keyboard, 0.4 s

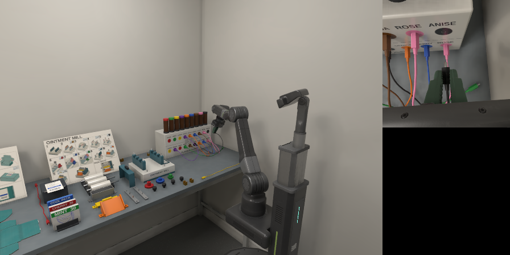R 192 569 1915, -29 89 35, 77 1 63, 11. Base. Camera 732, 0 27 96, 100 1 0

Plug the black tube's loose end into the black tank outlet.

> a9 f7 w14 e1 x11
